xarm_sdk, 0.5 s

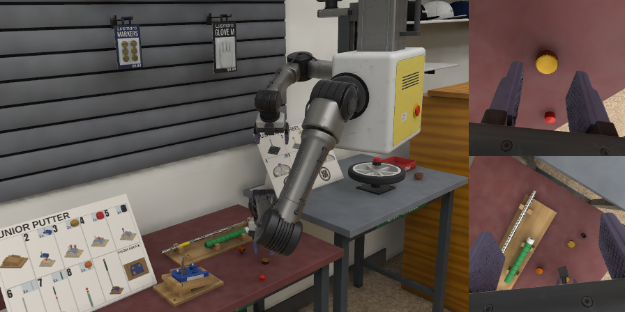R 397 -28 372, 19 -43 -88, -91 -41 0, 94. L 296 193 52, 0 0 -100, -97 -25 0, 44. Base. Camera -487 1378 774, 58 -77 -27, -80 -59 -4
right.set_servo_cartesian([397.2, -27.7, 371.9, 179.8, -28.0, -65.7])
right.set_gripper_position(850)
left.set_servo_cartesian([296.0, 192.6, 52.2, 179.9, -0.1, -75.6])
left.set_gripper_position(398)
base.move(0.0, 0.0, 0.0)

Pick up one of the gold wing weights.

right.set_servo_cartesian([397.1, -27.7, 372.0, 179.8, -28.0, -65.7])
left.set_servo_cartesian([296.0, 192.5, 20.2, 179.9, 0.0, -75.2])
left.set_gripper_position(172)
base.move(0.0, -0.1, 0.0)
